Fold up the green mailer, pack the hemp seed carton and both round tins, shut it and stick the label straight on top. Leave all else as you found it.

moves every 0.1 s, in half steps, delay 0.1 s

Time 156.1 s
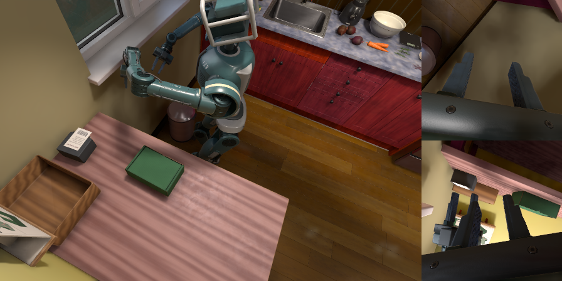C558 R438729505461546420585551489029e517682592 L411732471479597491403479488046e448659409

L431510414480474541500
L431510414481476544497
L433512413482478547500
L433512413483480549497e495524487
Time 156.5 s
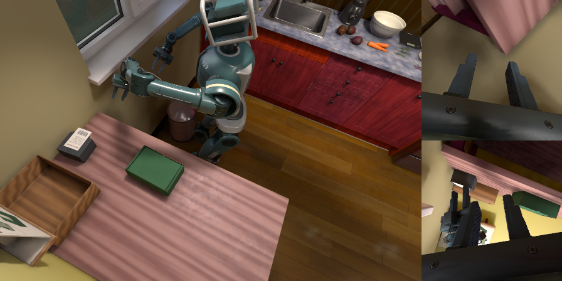C558 R438729505461546420585551489029e517682592 L395735452454584471418447476038e449657406

L435512413485482550500e491554473
L437514414486484553500e492570465
Re500500500 L439514415488488554500e497580465
L441516419488490554496e501584470
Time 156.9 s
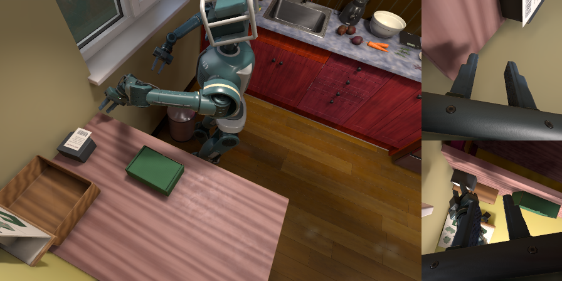C558 R438729505461546420585551489029e517682592 L379738430430553452453415475035e447667401

L450516428489492550500e505578480
L461514442492494545500e510572485
L472508460494496531500e509554491
L485506475496498518500
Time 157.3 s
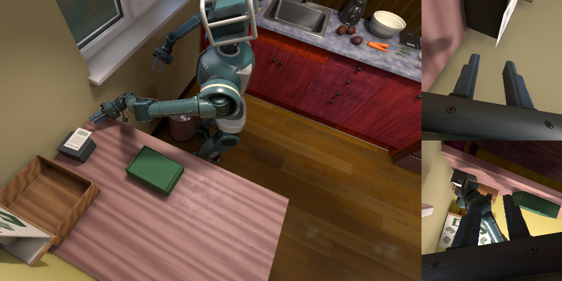C558 R438729505461546420585551489029e517682592 L369741415419522445487403480031e448684396

L494502490498500508500
hold
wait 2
L498500495
L495502487500500500497
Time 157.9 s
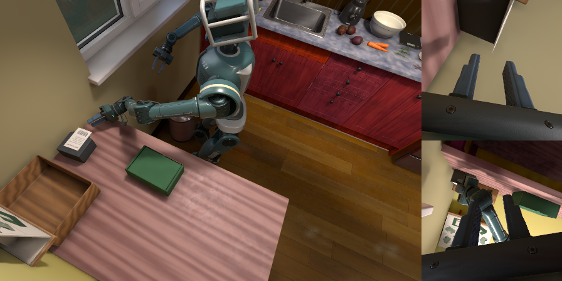C558 R438729505461546420585551489029e517682592 L367742413418517445493402481031e449688396

L492502476
L490502466
L489502462
L489502464
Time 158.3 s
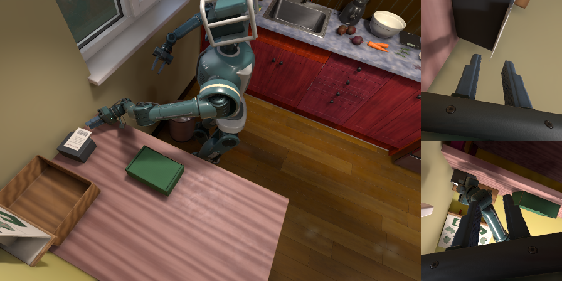C558 R438729505461546420585551489029e517682592 L366742409418517445493402481028e449688393

L491502472
L493502481
hold
L499500497
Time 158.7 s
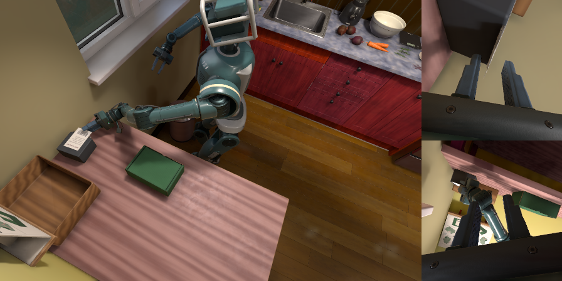C558 R438729505461546420585551489029e517682592 L364743402418517445493402481028e450688389

L500500500500500500472
hold
hold
hold
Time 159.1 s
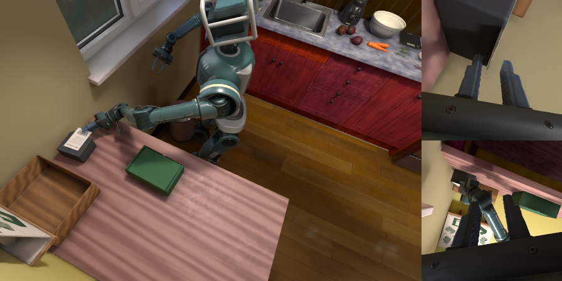C558 R438729505461546420585551489029e517682592 L364743401418517445493402481024e450688389

hold
hold
L502506501
hold
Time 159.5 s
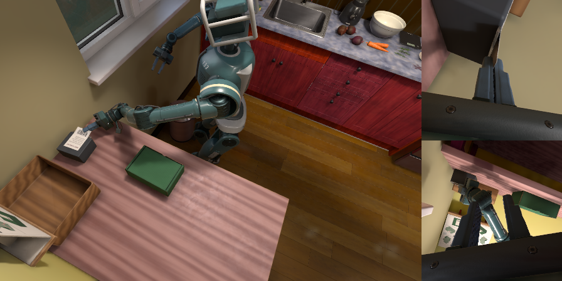C558 R438729505461546420585551489029e517682592 L364742401418516444494402481000e450688389

hold
L503502504
L505498509
L508488520
L510476529
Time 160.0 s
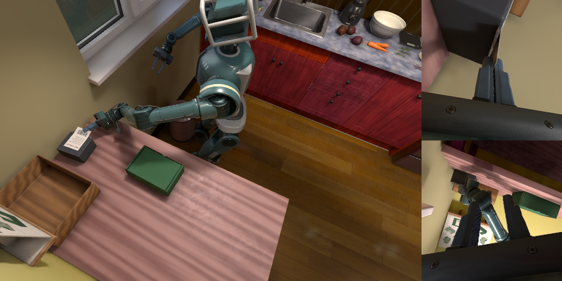C558 R438729505461547420585551489029e517682592 L364742402418516444493402481000e449687389

L509466531
L509460531
L509454528
L508456526
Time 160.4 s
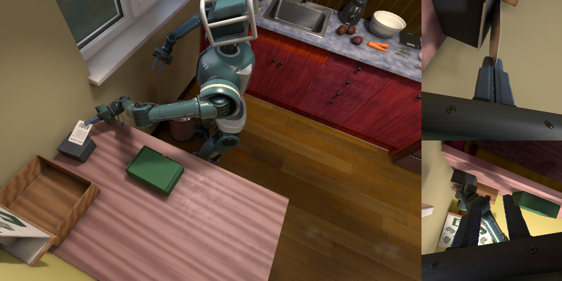C558 R438729505461546420585551489029e517682592 L366735409418517445493402481000e449684390

L504466520
L504480511
L502490505
hold
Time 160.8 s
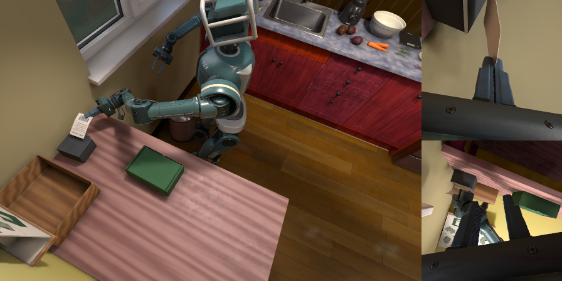C558 R438729505461546420585551489029e517682592 L367727413418517445493402481000e448680390

hold
hold
L509498509500502496500
L521496521501506489500
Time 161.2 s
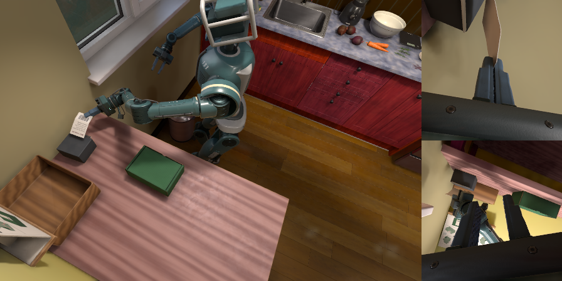C558 R438729505461546420585551489029e517682592 L367727413418517445493402481000e448679390

L536490540502512481500
L551486555504516473500
L562484565506520469500e501460485
L564484566507522468500e503460490
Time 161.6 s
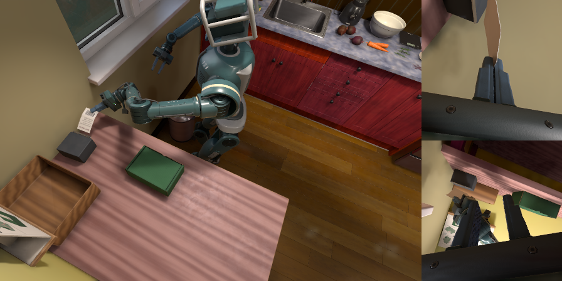C558 R438729505461546420585551489029e517682592 L375725422417529452478405480000e448675387

L557484561505522471500
L548488552504518478500
L534492536503512484500
L519496520503508490500
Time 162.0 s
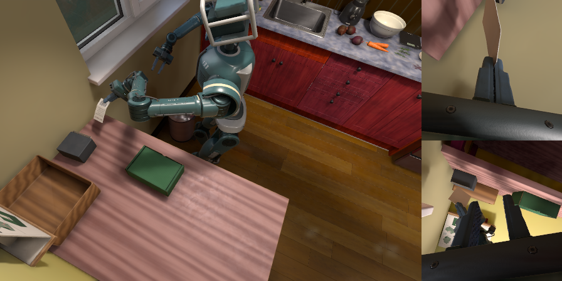C558 R438729505461546420585551489029e517682592 L388721435419548467455412482000e449668385

L506498510
L503498504
hold
L500500500
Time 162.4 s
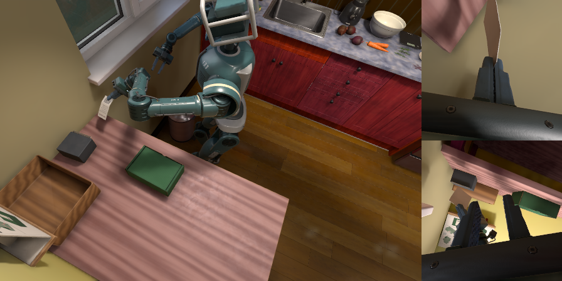C558 R438729505461546420585551489029e517682592 L391721438420552470451415483000e449667385

B500500501
B498501510
B494502526
B489504542
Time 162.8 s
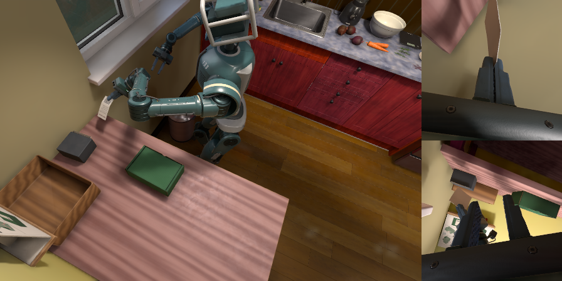C558 R438729504462546420585551489029e516682591 L391721436421552469451415482000e450667384

B486505555
B485505561
B485505562
B487504555
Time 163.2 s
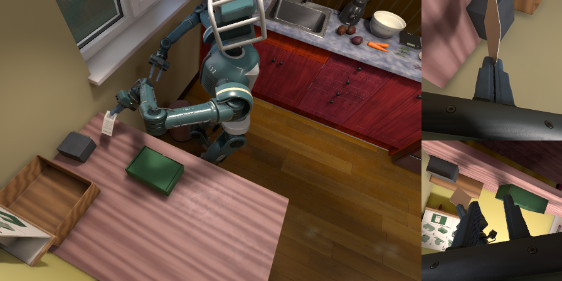C558 R437729485475546415586551503029e501682584 L402721411426552457454415475000e468667369

B490503544
B494502528
B497501512
B498501508
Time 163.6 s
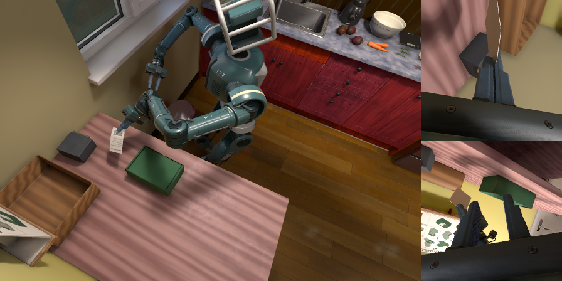C558 R439729468487547412585551515029e488682575 L415721390433552447458415469000e486667358

B498502512
B498502513
B498501508
B498501507
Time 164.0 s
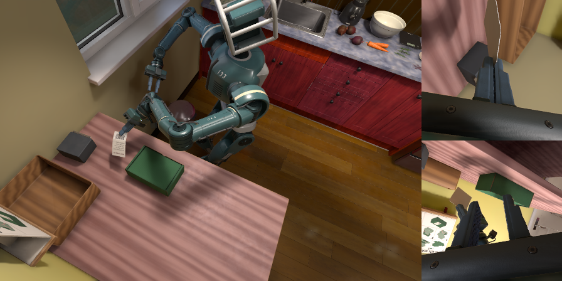C558 R440729464490546412584551518029e486682573 L418721386435552445459415467000e490667356

B498501508
hold
B499501505
B499502508
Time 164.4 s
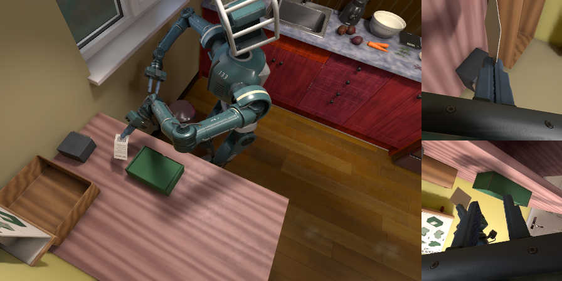C558 R441729462492546412584551519029e484682572 L420721383436552444460415467000e493667354

B499501507
B499501506
B498502510
B498503514
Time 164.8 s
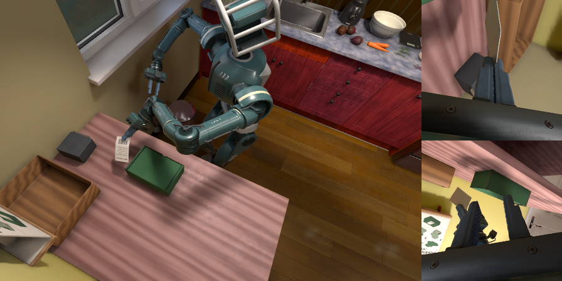C558 R441729459494546412583551521029e482682570 L422721380437552443461415466000e495667353

B499502510
B498502511
B496505524
B494509542
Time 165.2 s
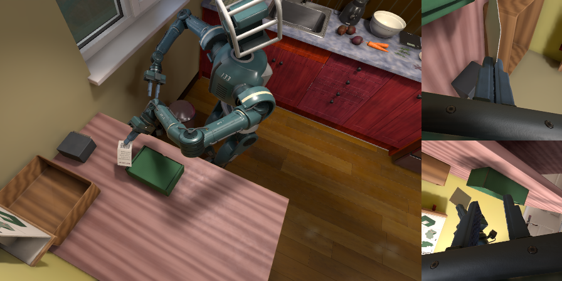C558 R442729455497546412583551524029e479682566 L426721375439552440462415464000e500667350

L503500495500500500500 B493512554
B492513560
B492512557
B493510547
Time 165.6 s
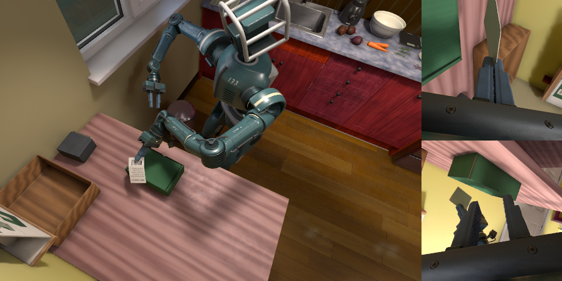C558 R448729434510546412578551536029e467682550 L444721352449552432468415459000e521667339

B495506532
B498502515
hold
hold
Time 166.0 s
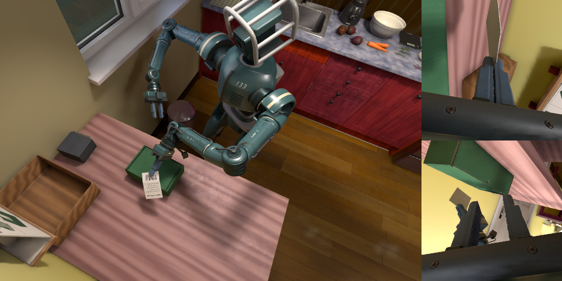C558 R454729421520547414573551544029e461682538 L459721339456552427472415456000e537667335

hold
hold
R498498486504500502500 L502504510498506504500
R495498469506498505495 L501508525498514508500
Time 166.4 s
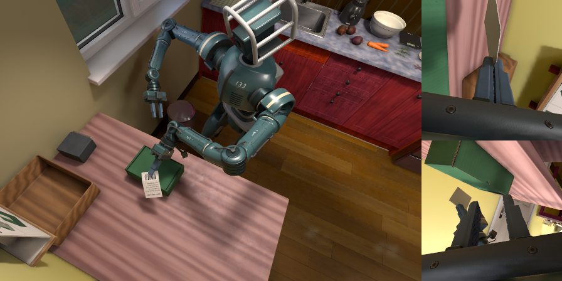C558 R453729421519546414574551544029e461682539 L458721340456552427472415456000e536667335

R492498443514498509500 L503514544497526516500
R488496419520498514490 L506518561494538522500
R485492406522496515500 L509520573492542527500
R484492404524496516495 L511520579488542530500
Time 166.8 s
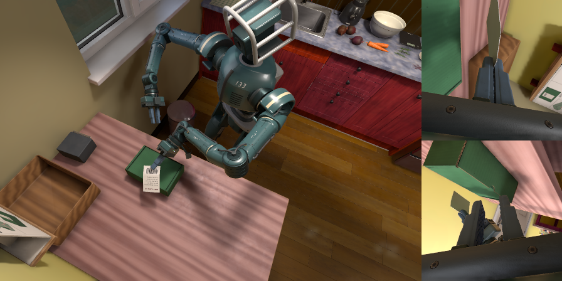C558 R452728409518556419569551550019e453683527 L459723349437544436474410464000e539669333

R484494404524496516500e456476379 L510516571486538529500e495526506
R484492404524496516495 L510512558488530525500e489520510
R484492404524496514500 L507508541491520518500e492520507
R487492403524496514491 L504504524495512511500e496514505
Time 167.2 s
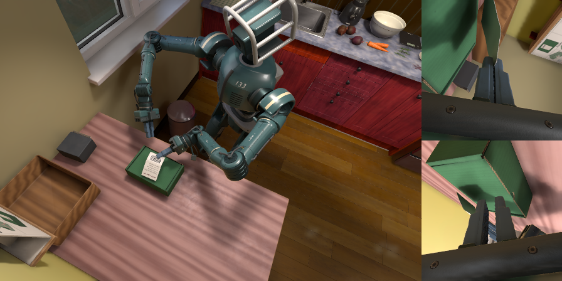C558 R448726387513571431561549562009e443678500 L462727364414523454486403478000e538675333

R487492403524494514500 L501502512
R484490404522494515500
R485492415521496512500
R490494429517496510500
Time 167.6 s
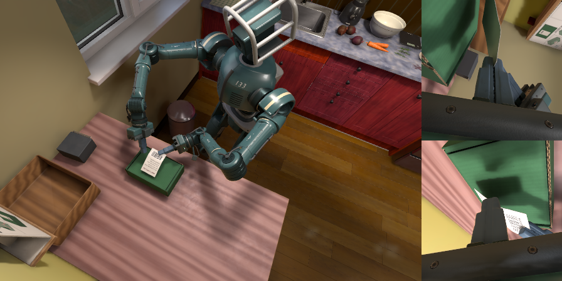C558 R445724366508584446554542573000e444673470 L462728368411518458490402481000e537677334

R493494450512496508500
R497498470506498505500
R497500488
R499500497500500500500
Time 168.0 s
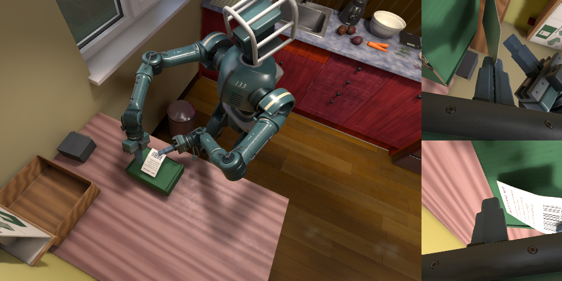C558 R444723354504589455550537579000e450671453 L462728368411518458490402481000e537677334

hold
hold
R504506497 L500506500
R509512495 L500512500
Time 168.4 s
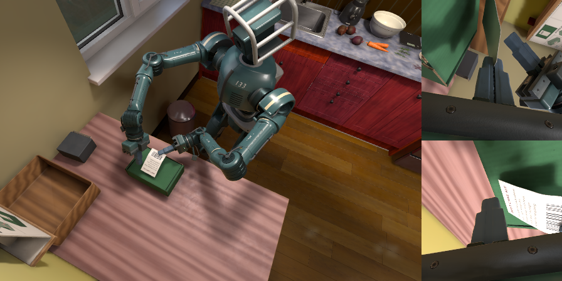C558 R444723353504589455550537579000e450672453 L462728368411518458490402481000e537677334

R518522491497500501500 L500524500500498500500
R526530488496500503500 L501532498
R529536485496500503500 L503536499499498502500e502538505
R530536483496502503500 L502536501e508544502
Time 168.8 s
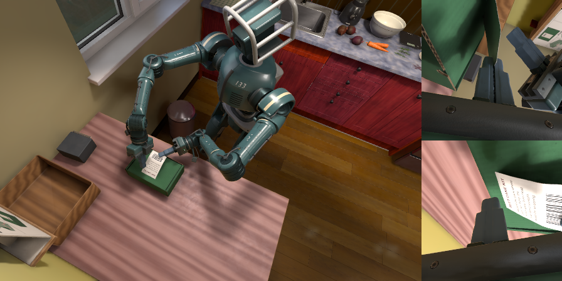C558 R448729351503589454549539578000e451674452 L462733368411517457490402481000e537681335

R526538488497502501500e506510492 L502530501500498500500e507538503
R517536493497500501500 L501520498e503520504
R509534495 L500512500
R504532497
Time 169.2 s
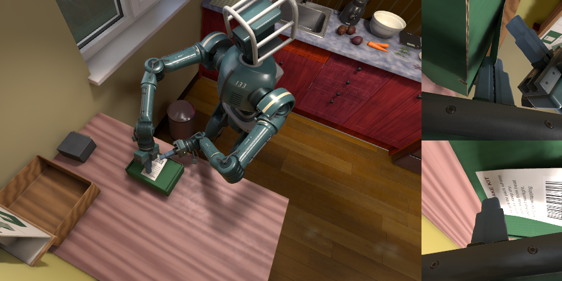C558 R453737349502588452549541577000e452677450 L462739367412517456491402481000e538688336

R500526500 L500498500
R499516502 L500496500500500500510
R499516502 L500496500
L502496501500500500510
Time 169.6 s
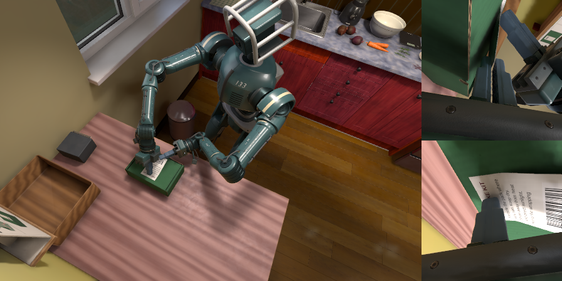C558 R453740348501587451549542576000e453679449 L462739368412517456491402481009e538688336

L502494501
L500496500
hold
hold
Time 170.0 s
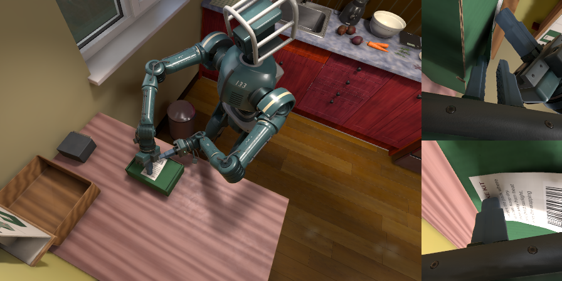C558 R453740348501587451549542576000e453679449 L463738368412517456491402482014e538688335

hold
L502500505
L507498514500500500503
L513494528
R499512502 L517490539501500498513
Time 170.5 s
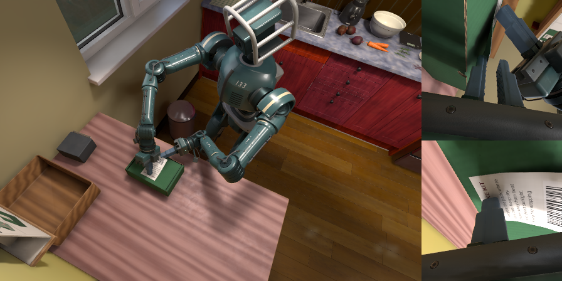C558 R453740348501587451549542576000e453679449 L464738370412517456491402482017e537688336

R499500502 L519486544e481504517
R500488504 L520482543500500500516e480504519
R508480520504500497500 L519476544e480502519
R515480534509498495500 L520474545500500500520
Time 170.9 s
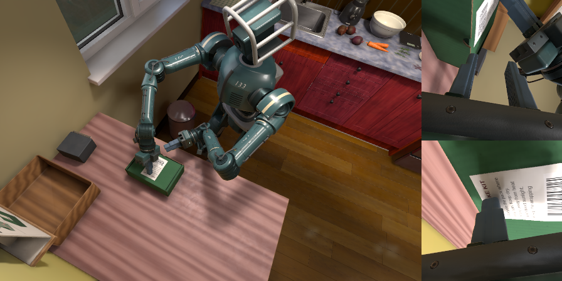C558 R453739349502588452549541577000e452679449 L468734380412517456490402481041e534690339

R518496537509496495500 L520474545
R517514535509498495500 L519476544500500500516
R511526523 L517478539
R505532509 L515480534499500502505
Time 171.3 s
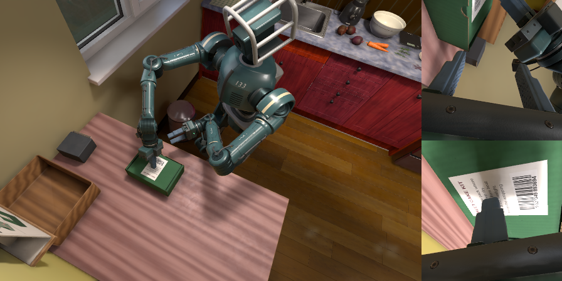C558 R457739357505591458550534580000e450677454 L473728390412518456490402481067e530691344

R502524501 L511486523
R502518501 L507492514
R502506501503498499500e501494498
R502492501
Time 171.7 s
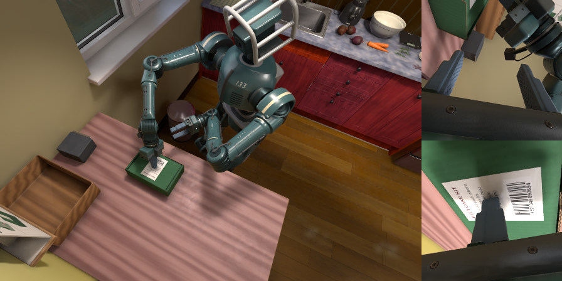C558 R457741357505590457549535580000e450678455 L475725395412517456491402482070e527692348

R507480512504498497500
R513474524506498496500
R517486535508498497500
R519504540509498495500 L500500500
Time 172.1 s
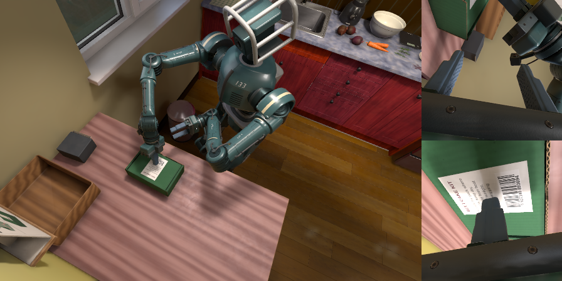C558 R459737360507592460549531581000e449675456 L475726394412517456491402482070e527692348

R513522528
R507532514504500497500
R503528504
R500516500
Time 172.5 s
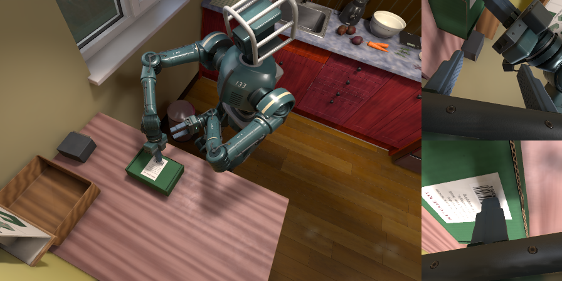C558 R462741366510593465549526583000e447676459 L475725394412517456491402482070e527692348

R500516500502498501500
hold
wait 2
R500510500
R500502500
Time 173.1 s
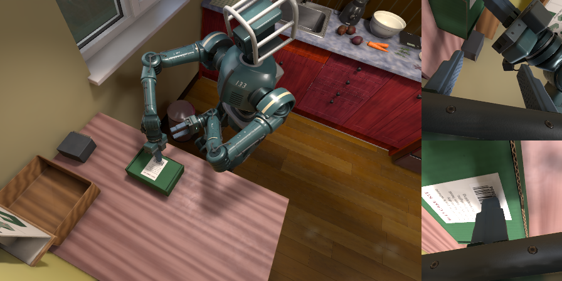C558 R462741366510593465548527583000e448677459 L475725395412517456491402482070e527692348

R499486502e498484504
R496468505501502498510
R488456512501508498500
R478458523501512498520
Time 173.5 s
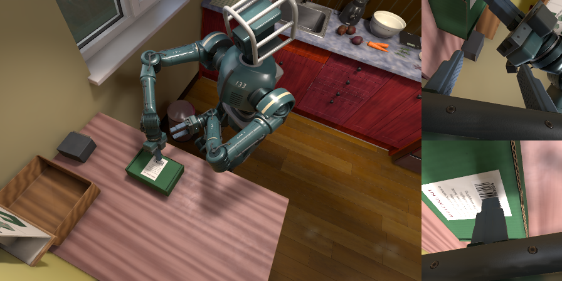C558 R461738367510593465549526583001e447674460 L475725394412517456491402482070e527692348

R465460532502516496500
R456462541503522495515
R454462545503524495500
R454464545504522495516e491476542
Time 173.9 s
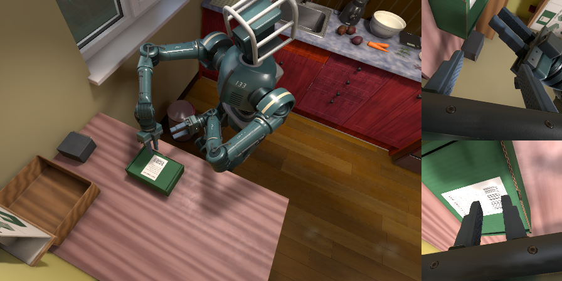C558 R455730373509593465558524578025e445670468 L475725394412517456491402482070e527692348

R454464545504522495500e493476543
R454464545504524495516e494478544
R457462544503524495500
R457464544503522495513
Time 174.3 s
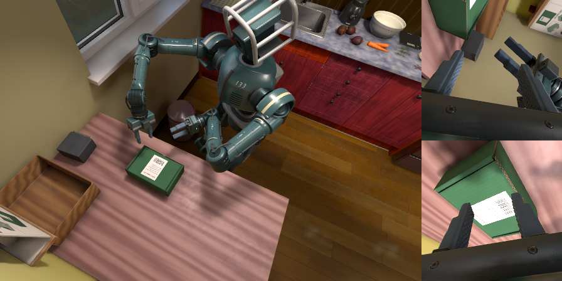C558 R444721384506594467573519565054e443665477 L475725394412517456491402482070e527692348

R461468539503518495500
R467476531504516497503
R477484520504512497500
R488490512501506498500
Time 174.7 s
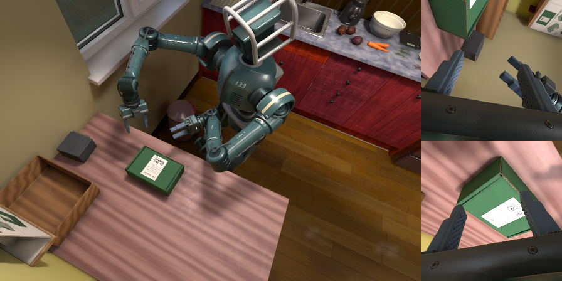C558 R436714393504595468583515554070e442662485 L475725394412517456491402482070e527692348

R493496505
hold
R500500500
hold
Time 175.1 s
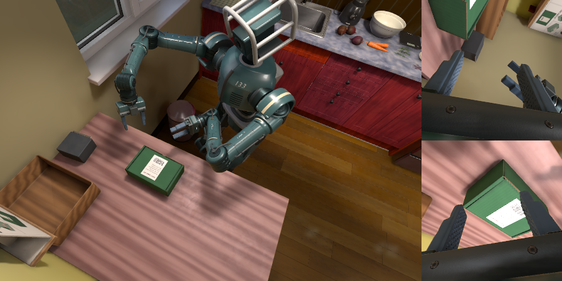C558 R434712394504595468584514552070e442662486 L475725394412517456491402482070e527692348

hold
hold
hold
hold
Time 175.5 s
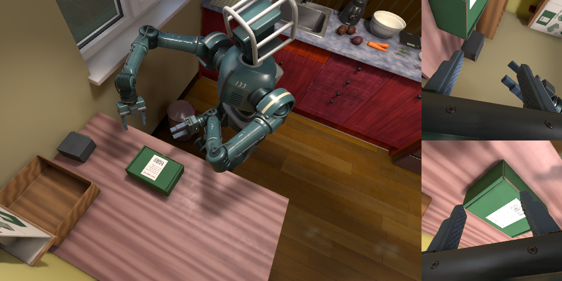C558 R434712394504595468584514552070e442662486 L475725394412517456491402482070e527692348

hold
hold
hold
hold
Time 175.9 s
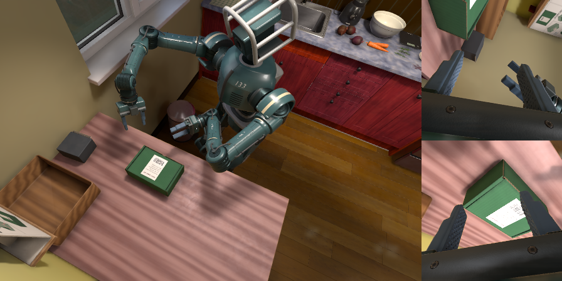C558 R434712394504595468584514552070e442662486 L475725394412517456491402482070e527692348

done
